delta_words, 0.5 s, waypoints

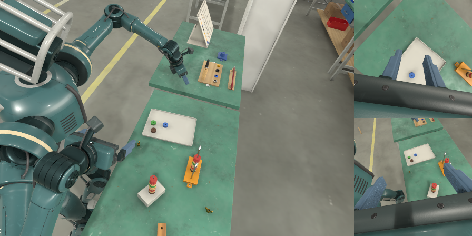R -108 515 396, 29 50 82, 95 -4 -31, 110. L 145 737 992, 47 87 14, 29 0 -96, 41. Base. Camera 1045, 10 72 69, 99 -14 0

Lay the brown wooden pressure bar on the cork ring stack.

R near 1 L right 0 tipaway 0 B504504537
